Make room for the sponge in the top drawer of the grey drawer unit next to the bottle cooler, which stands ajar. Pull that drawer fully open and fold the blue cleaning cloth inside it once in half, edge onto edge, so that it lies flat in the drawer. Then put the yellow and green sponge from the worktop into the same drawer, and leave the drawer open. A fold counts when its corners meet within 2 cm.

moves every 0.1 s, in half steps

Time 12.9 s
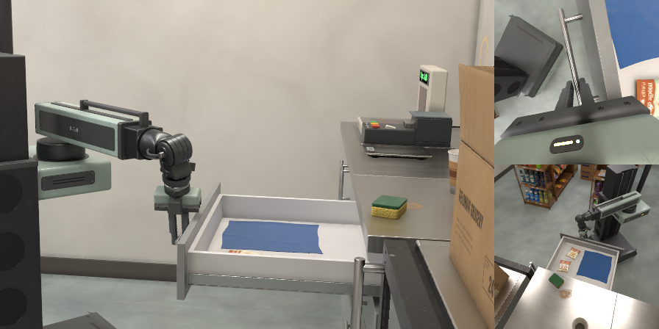C512 R463642685503596528600500491016e444578684

R489500501
R489500501
R500500500500500500500
hold
hold
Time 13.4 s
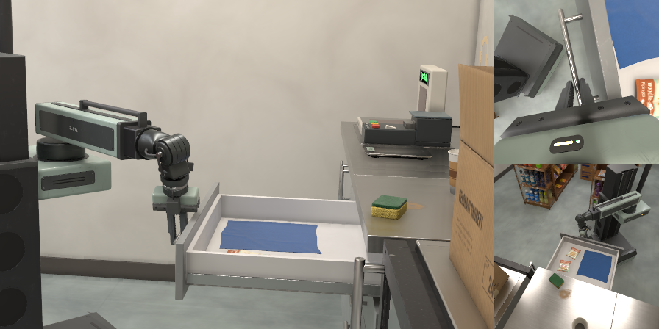C512 R462642685503596528600499490016e443578684

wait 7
R500500500500500500516
hold
R500500500500498500500
hold
hold
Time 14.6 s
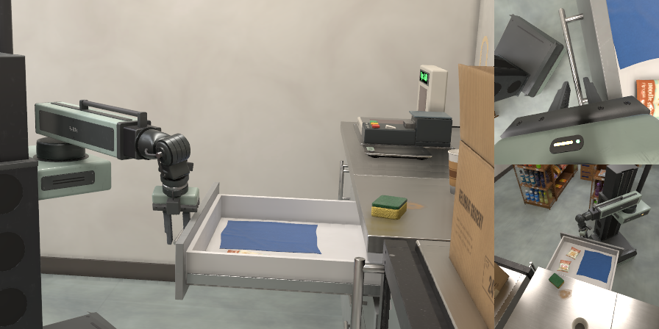C512 R462642685503596528600499491032e443578684

hold
R503500501
hold
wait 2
R500496500
R500484500e503484501
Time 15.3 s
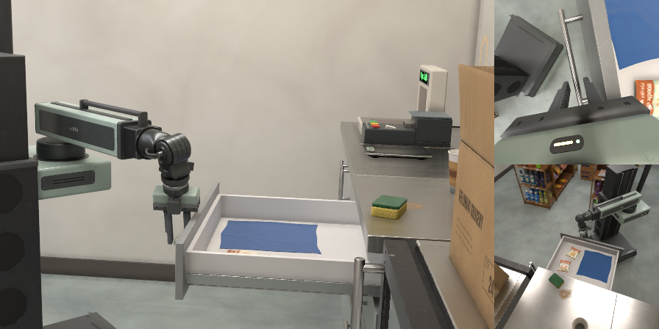C512 R463642685503596528600499491032e443578684

R500468500e503468501
R500452500e501458497
R500442500e501454493
R500440500e501454493
R500442500e503454496
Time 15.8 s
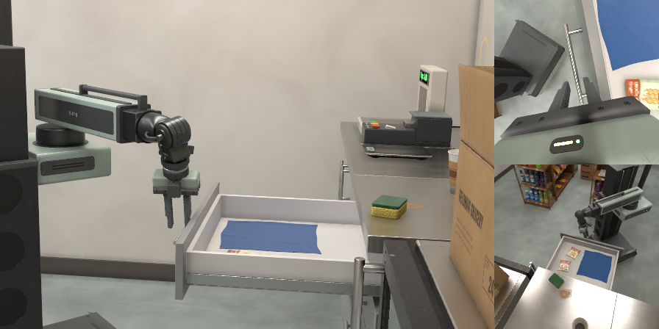C512 R463630685503596529600499491032e443567683

R500444500e502454499
R500444500e502454499
R500442500e502454499
R500446500e503454501
R500458500e502454508
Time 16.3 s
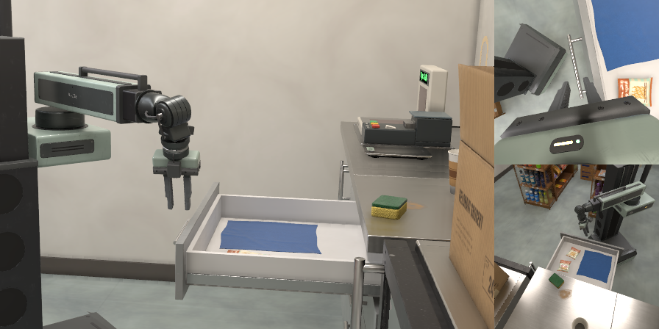C512 R463618685503596529600499491032e443555683

R500474500e501472506
R500492500498500501500
hold
hold
hold
R515500510499508503490
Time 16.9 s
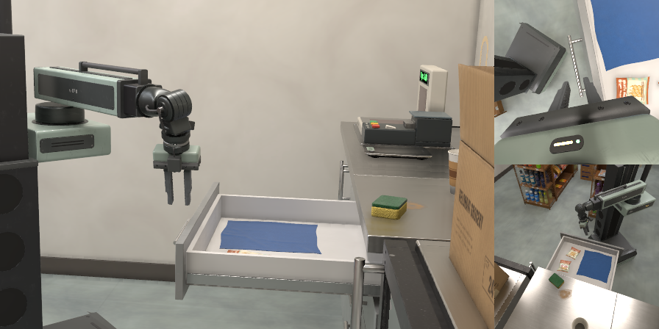C512 R463616685503596527600500491032e443551684

R536502523498518505500
R566504543496532509500
R588504558492544511500
R604504568491552512500
R612504573491556512500
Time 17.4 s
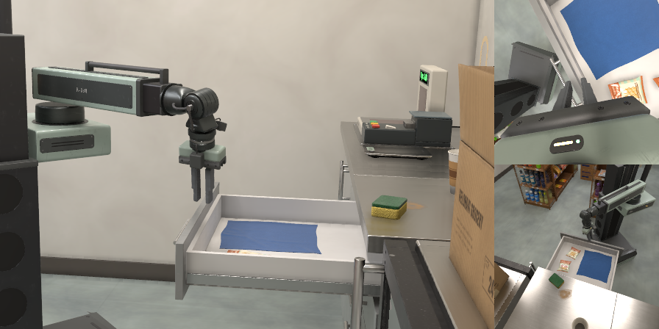C512 R480617696502598521592507462022e459551696

R613504574492558511500
R613504574491558509500
R613504574493556508500
R615504573492556507500
R616502575492556507500
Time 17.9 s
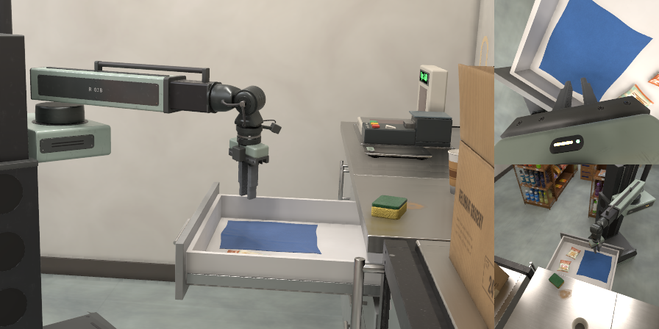C512 R509618716501599513561510421022e485552716

R614502576491558505500
R613502574491558505500
R612502573490556503500
R608500570490554503500
R601500565492550502500
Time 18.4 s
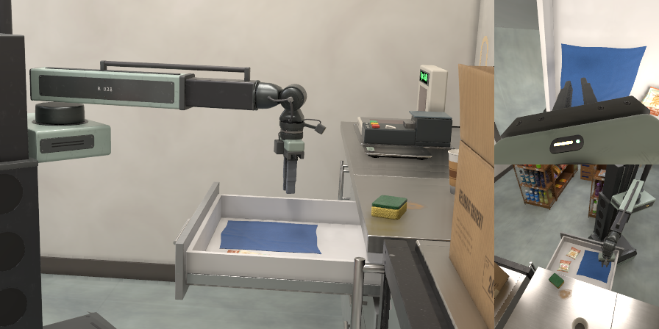C512 R537619735500600503515503401022e513552737

R576498549495540498500
R550498532496526497500
R522498515499512498500
R507500505
hold
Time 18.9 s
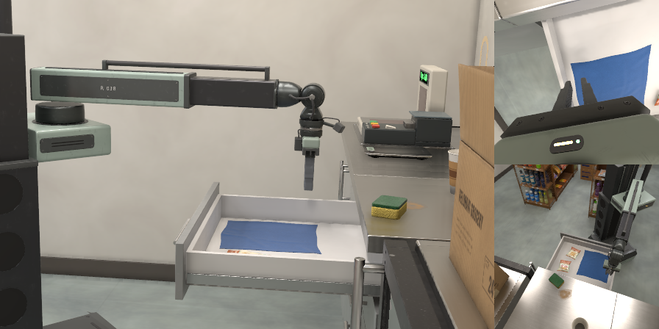C512 R549618743500600500494500400022e524551745

hold
R500502500
R500508500e500510500
R500522500e500522500
R500538500e500536500
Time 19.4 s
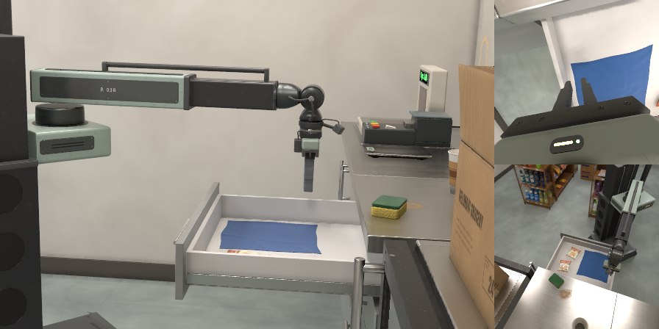C512 R549620743500600500494500400022e524553745

R500554500e500546500
R500560500e500548500
R499560498e500546500
R499560498e500546500
R500560500e500546500
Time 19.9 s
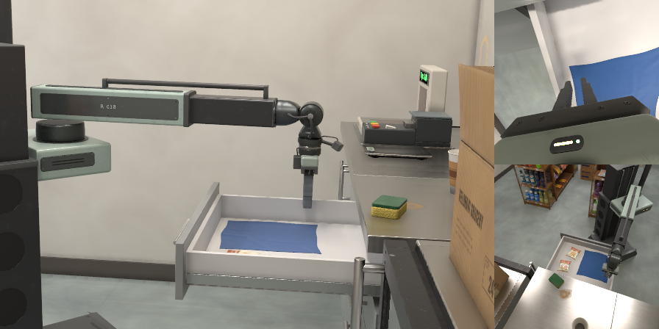C512 R549633743500600500494500400022e524566745

R500560500e501546502
R500556500e501546502
R500546500e500546500
R500530500e500530500
hold
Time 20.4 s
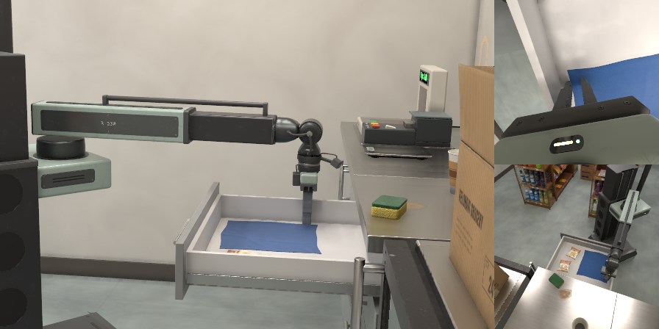C512 R549644743500600500494500400022e524577745

hold
hold
hold
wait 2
R500502500
R500504500
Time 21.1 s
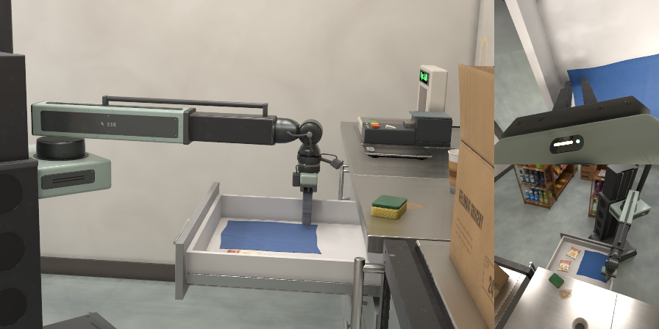C512 R549644743500600500494500400022e524577745

R500506500
R500508500
R500508500
R500508500
R500506500
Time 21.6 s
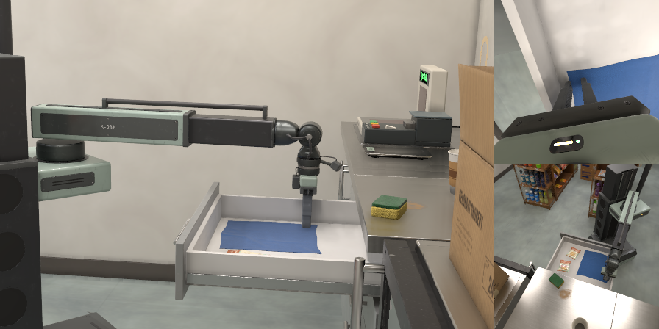C512 R549646743501600500494500400022e524579745

R500500500
hold
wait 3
R500500500500500500490
R500500500500500500490
R500500500500500500490
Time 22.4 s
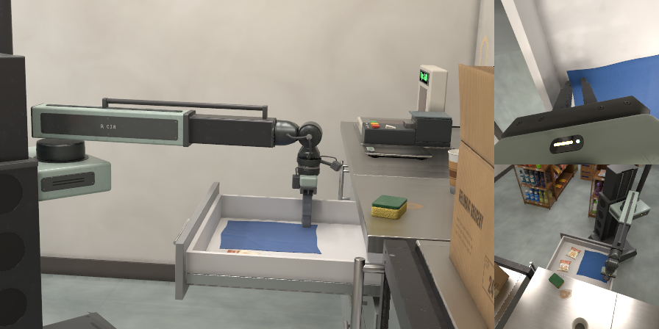C512 R549646743500600500494500400022e524579745

hold
R500500500500500500493
R500500500500500500494
R500500500500500500495
hold
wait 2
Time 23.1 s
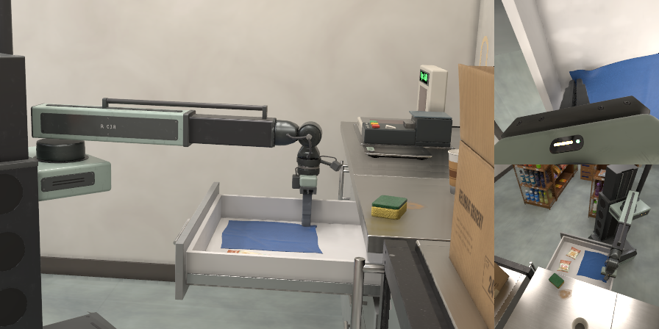C512 R549646743500600500494500400004e524579745

hold
hold
R502500499503500501500
R502500499511500499500
R501496497522500494500
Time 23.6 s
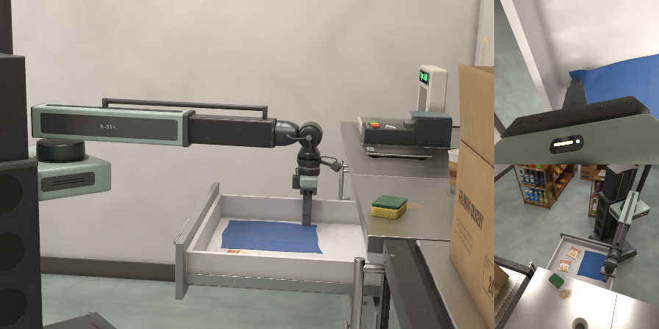C512 R549646743501600505494505400000e524579743

R500488496540502489500
R500476491551504485500
R499460487557504484500
R499444478558504486500
R500434463557504487500
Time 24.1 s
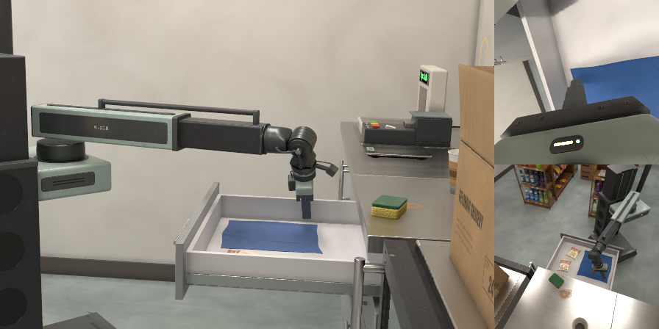C512 R549637739513586549495550413000e517579717

R499430453552506487500
R499436441544508489500
R498446430534508490500
R498460423521508488500
R496474420510510490500
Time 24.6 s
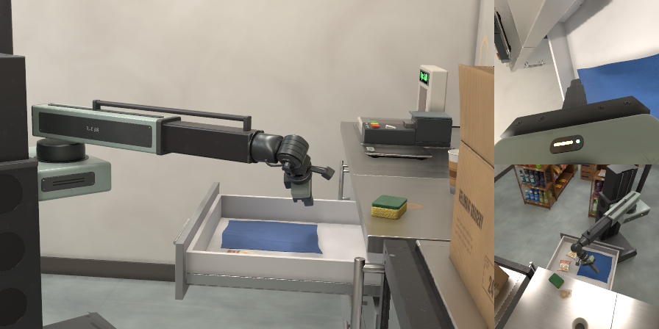C512 R548623722525566571496574433000e510579688

R496490415502510492500
R497504417494508494500
R497516421489504497500
R498520435487502501500
R499518453488500502500
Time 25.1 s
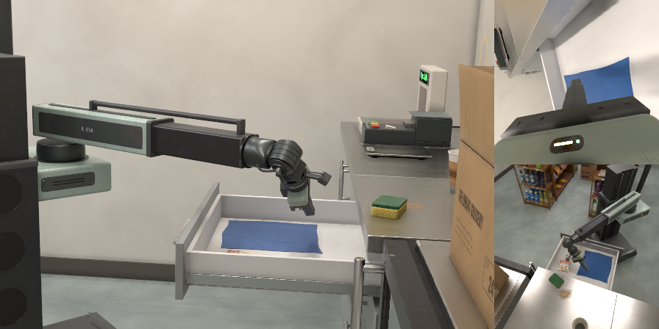C512 R548625702531569565495570429000e506579672

R499514473491498500500
R500508488
R500504496498500501500
R500500500
hold
R501498502
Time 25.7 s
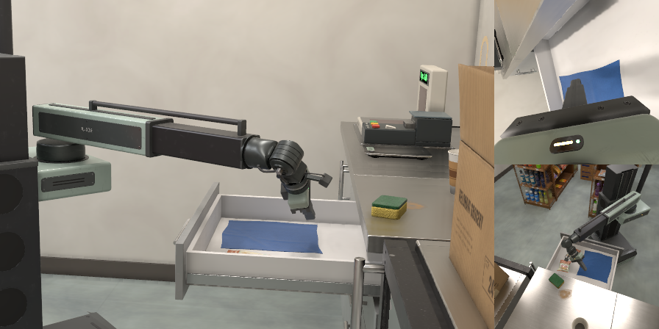C512 R548627700530571564496568427000e507579670

R500490500e501490502
R500484500e500484500
R500488500
hold
R500500500
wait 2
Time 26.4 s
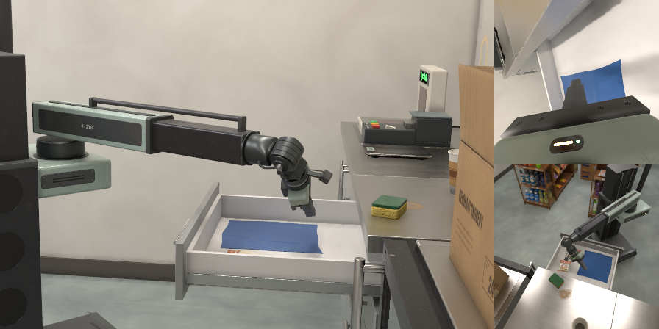C512 R548625700530571564495568426000e507577670

R499508519495498503524
R500520541488498507500
R503536574476496511500
R505548594469494515500
R503552608466494517500
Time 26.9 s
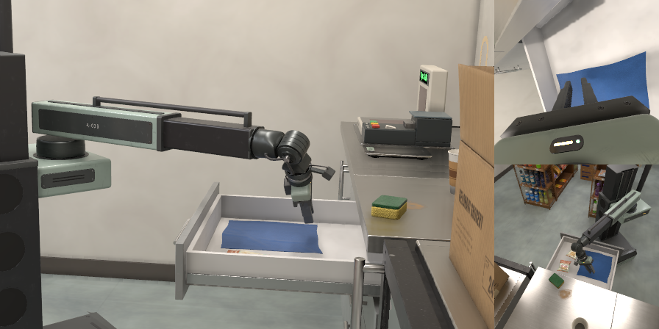C512 R548633716521583551493553416024e511577688

R503548604464494518500
R501542600462494519500
R499536592462492522500
R500532578456494520500
R502524561454494517500
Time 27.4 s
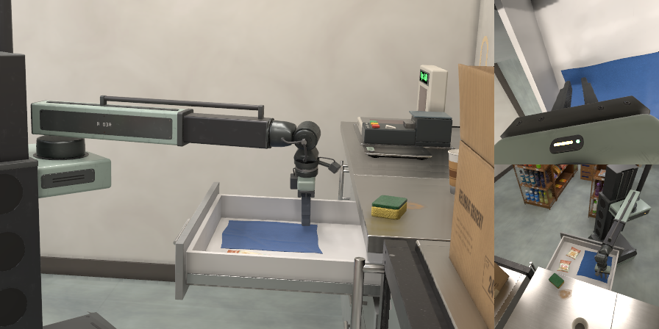C512 R548643740504598518492518402024e520577728

R501514538460494511500
R502504520471496505500
R502500508483498503500
hold
hold
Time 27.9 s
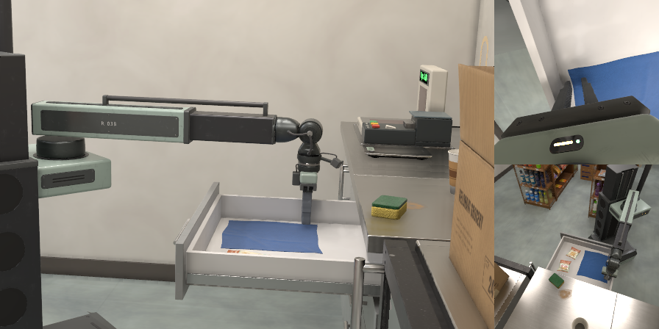C512 R549644743499600500494500400024e524577746

hold
R499500503501500497500
R500500504
hold
hold
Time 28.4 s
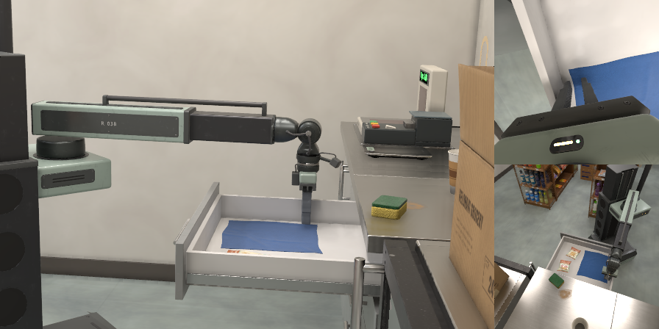C512 R549644744501600500494500400024e523577746

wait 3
R498502501
R498506501
R500508500
R500508500
R500508500
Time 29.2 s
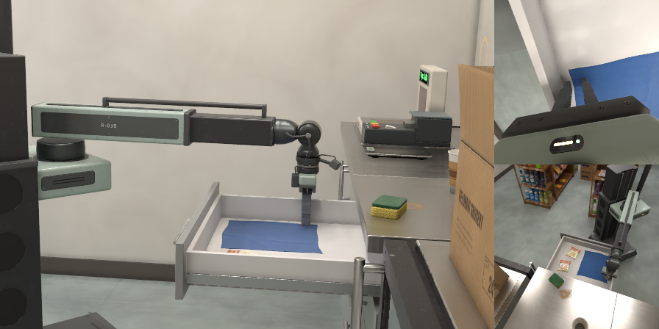C512 R548645744501600500494500400024e523578746

R500506500
R500506500
R500500500
hold
hold
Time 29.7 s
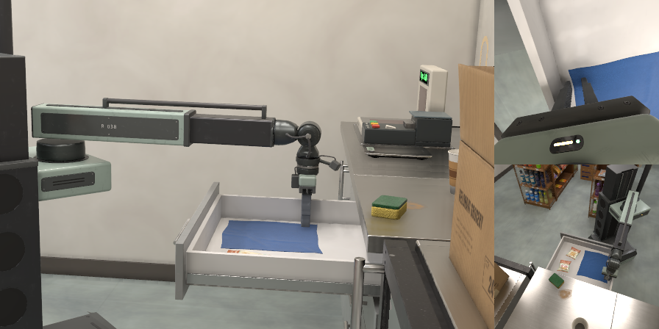C512 R548646744501600500494500400024e523579747

hold
hold
R500500500500500500476
hold
hold
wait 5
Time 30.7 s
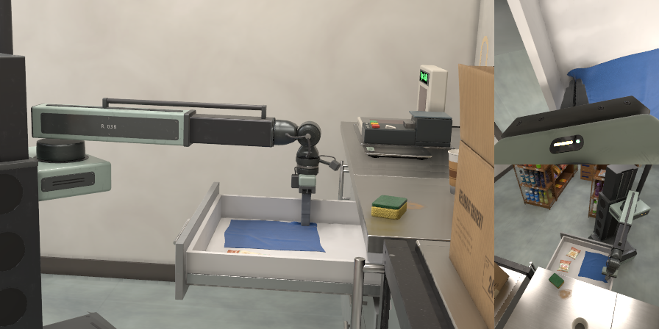C512 R548646744501600500494500400003e523579746

R500500500509500500500
R500498500520500495500
R501492497536500491500
R501480493550502488500
R499464487558504486500
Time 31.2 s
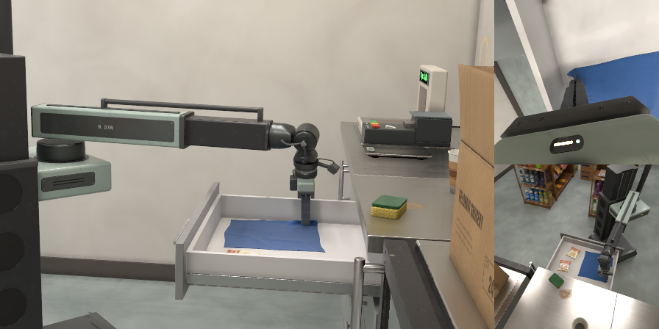C512 R548643743507596527494528404003e520579733

R499448478560504485500
R499436466558504486500
R499430453553506488500
R499432441546508488500
R499440432537508488500
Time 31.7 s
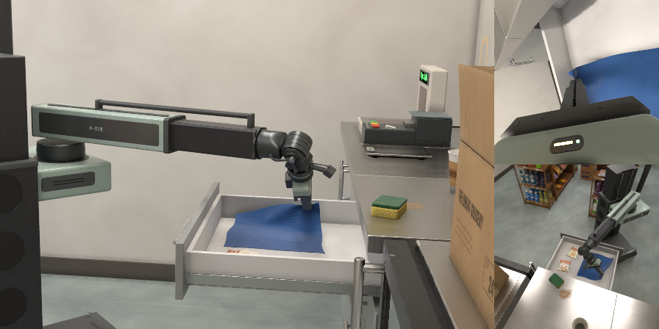C512 R548627732519572566495568427002e513579700

R497456421524508489500
R496472415515510489500
R496486411504510491500
R496500411496508493500
R499514416489506497500
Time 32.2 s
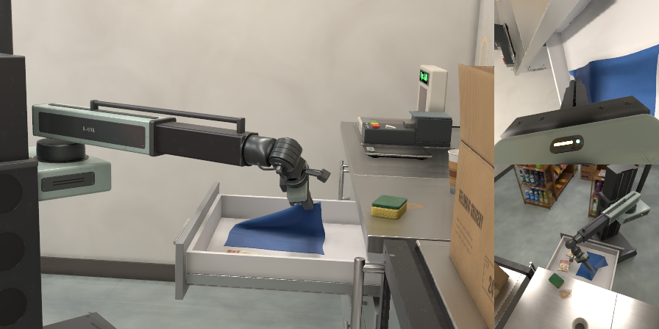C512 R547623710530566569496573432002e506579677

R497522426486502499500
R498520444487500501500
R498516464491500500500
R500510484495500503500
hold
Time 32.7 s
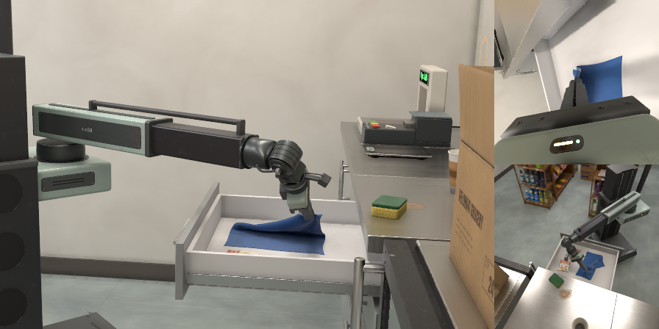C512 R547627699530571564495568427002e506579670

hold
hold
hold
hold
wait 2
R502510487496500505500
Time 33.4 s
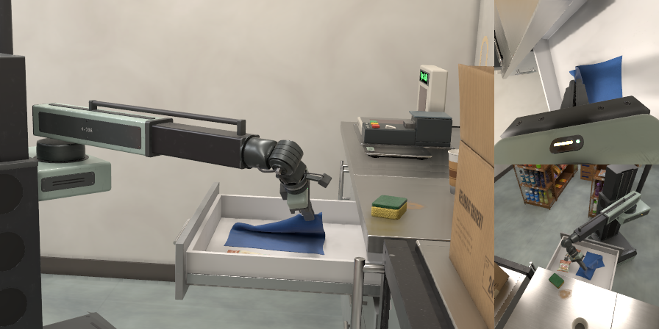C512 R547627699529572563495567426002e506579670

R503524473489500513500
R506546458475502521500
R507562450462502526500
R504566459450500526500
R500560472446498523500
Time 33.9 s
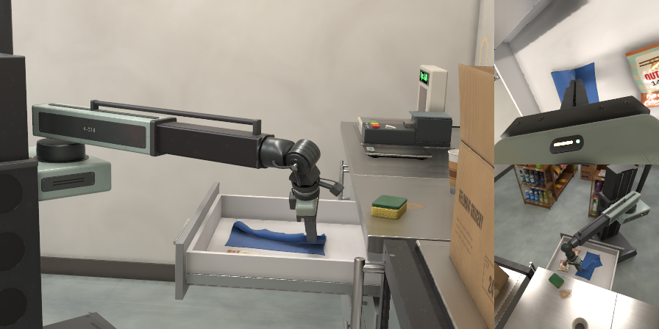C512 R548640689514591539484541410002e516579672

R499542487452498518500
R499526494465500511512
R499510498482500505500
hold
hold
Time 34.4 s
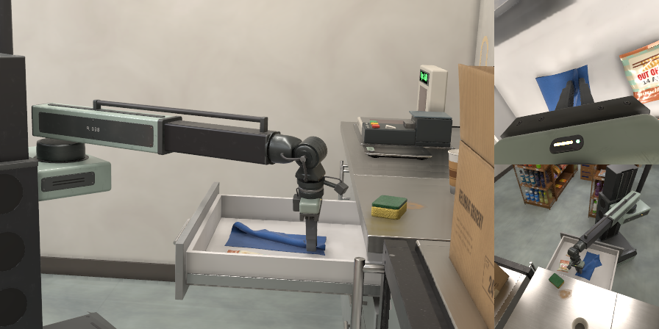C512 R548644688507598520482521404014e521579685

R500500500
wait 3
R500498500
R500492500e500492500
R500486500e500486500
hold
R500496500
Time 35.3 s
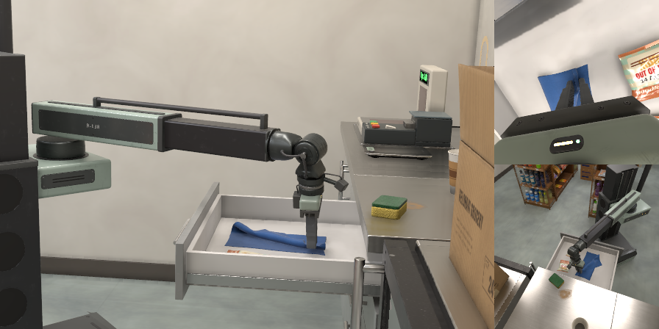C512 R548643688507598520482521404014e521577685

hold
hold
R500494500508500498500
R497486504519502494508
R491476512532508491500
R481464527541514491500
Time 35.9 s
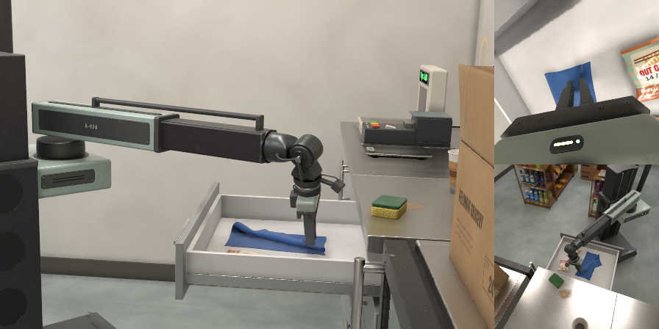C512 R547639689512593535480537409014e518577679

R466464549537524497500
R451472571529534507500
R442486585518538515500
R439498587510540522500
R439506587505540525500
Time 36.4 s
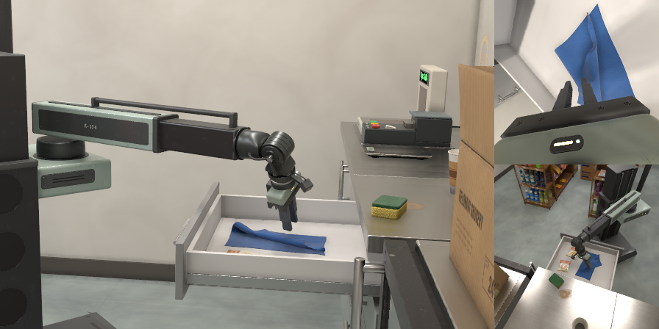C512 R534635708518587547450549429022e501577686

R441510583500538528500
R453522568489530534500
R467532548476522539500
R480536530461518536500
R486532519450514526500
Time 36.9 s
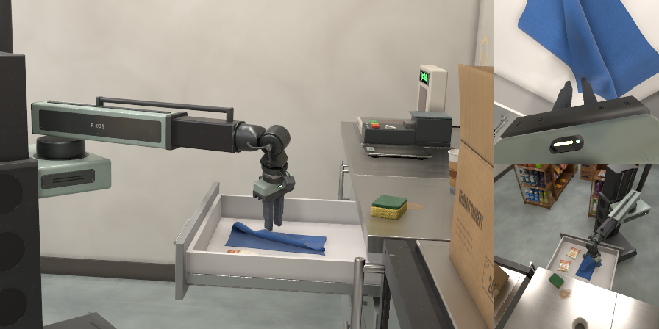C512 R524642722501597524424516438022e499577711

R489522513446510510500
R491510512449508494500
R491500509463506487500
R495496507476504486500
hold
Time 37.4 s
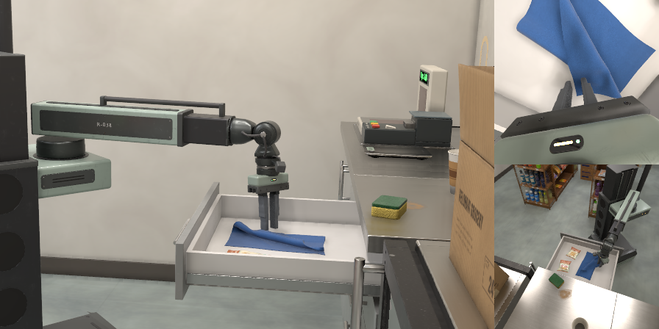C512 R522644725507599490420500440022e494577735

R501498502496500497500
R502500499
hold
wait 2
R500504500
R500506500
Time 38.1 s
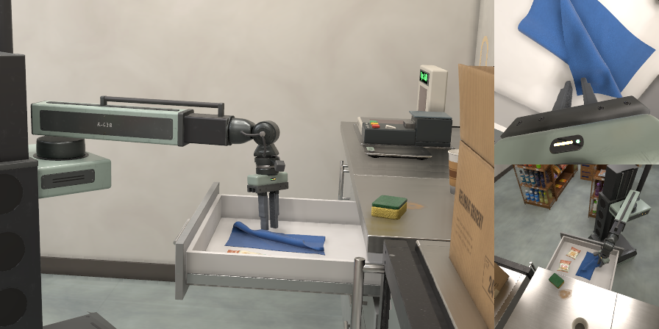C512 R522644725507599490420499440022e493577736

R500508500
R500508500
R500508500
R500506500
R500504500
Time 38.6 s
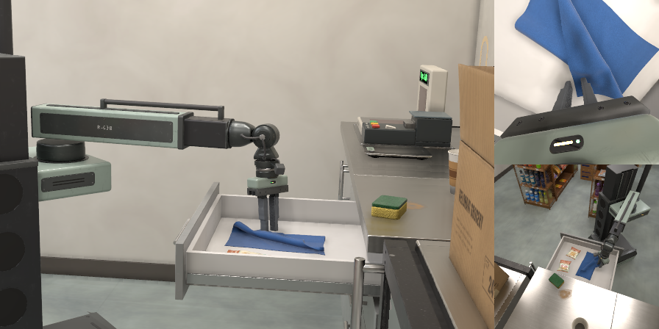C512 R522646725507599490420499440022e493579736

R500500500
hold
hold
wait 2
R500500500500500500478
hold
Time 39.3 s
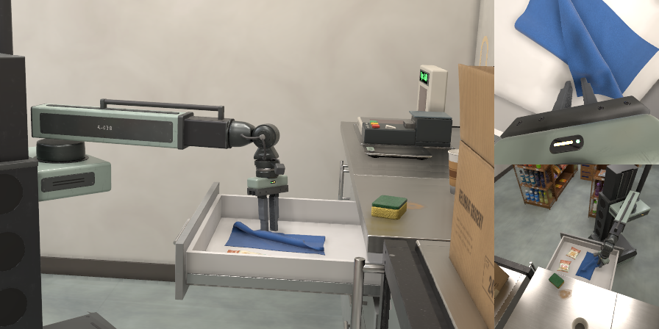C512 R522646725507599490420499440022e493579737

hold
hold
hold
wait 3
R502498499
R502492499e500490500
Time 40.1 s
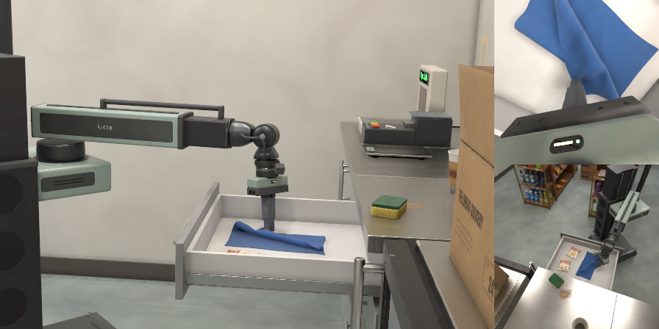C512 R522645725507599490420499440000e493579736

R500486500e498486501
R500488500
hold
hold
hold
R492500502505502502531
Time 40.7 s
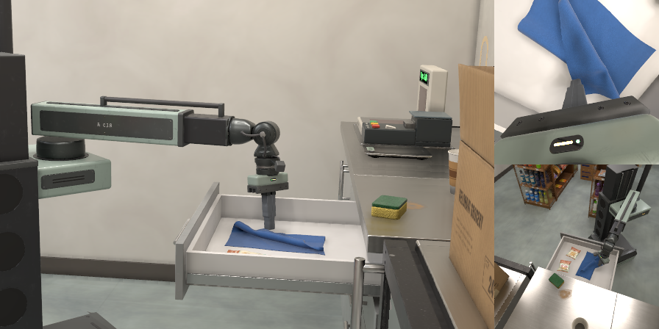C512 R522644725507599490420499440000e493577736

R486502503509504504500
R489500501507504505500
R497500502
hold
hold
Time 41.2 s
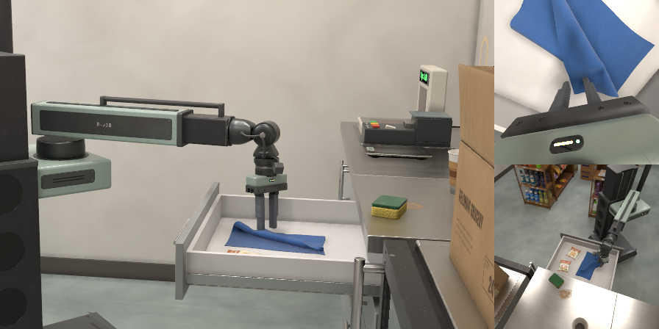C512 R520644725504600494419500442031e493577734

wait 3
R500502500
R500506500
R500508500
R500508500
R500508500
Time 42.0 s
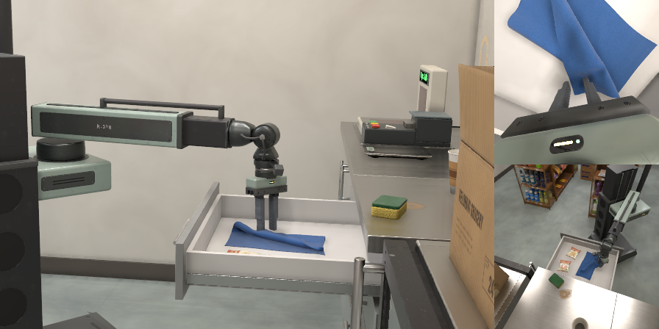C512 R520645725504600494419500442031e493578734

R500508500
R500506500
R500500500
hold
hold
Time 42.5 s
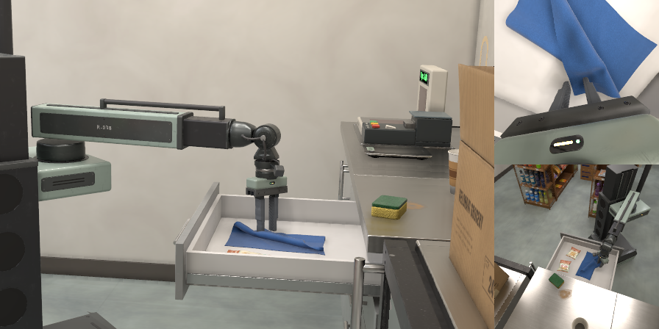C512 R520646725503600494419499442031e494579735

R500500500
hold
R500500500502500499494
hold
hold
R500500500499500498500
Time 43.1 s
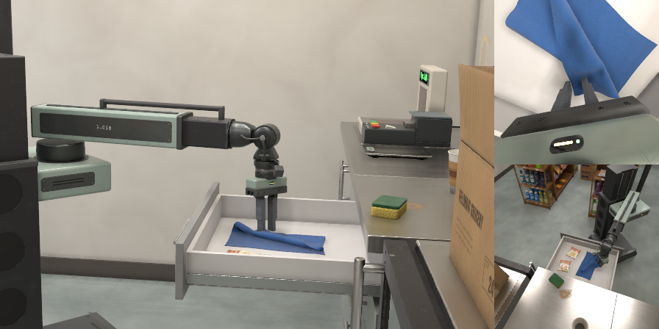C512 R520646725503600494419499442025e493579734

hold
R503500501
R503500501502500499494
hold
hold
hold
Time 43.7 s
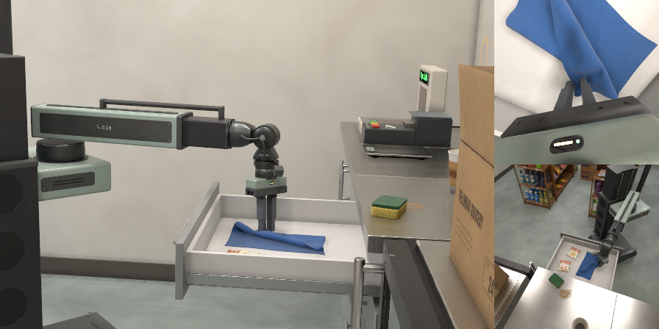C512 R520646725504600494419500442019e493579734

R502500499499500498493
hold
hold
hold
R503500501500500500494
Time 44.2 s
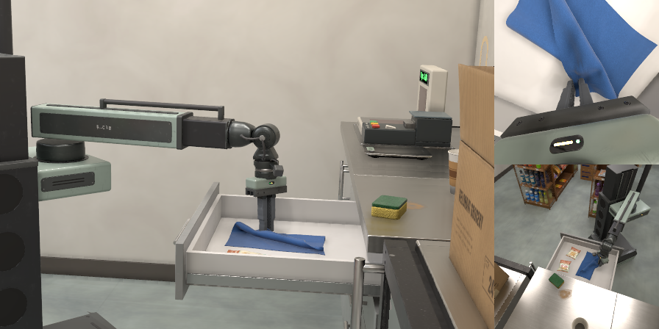C512 R520646725504600494419500442008e493579734

R503500501500500500494
hold
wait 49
R500502500513500499500
R500500500527500499500
R499494498541498491500
